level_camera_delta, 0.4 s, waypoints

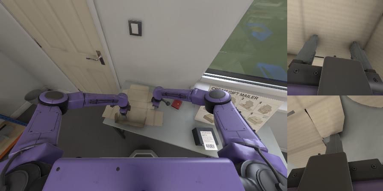R 109 749 405, 1 100 0, 37 0 93, 0. L -148 754 351, 0 100 0, -17 0 -99, 76. Base. Head 0 55. Camera 768, 0 82 58, 100 0 0

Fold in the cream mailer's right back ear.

R477466506500500501500 L500514499500501499501 B500500500 E503499
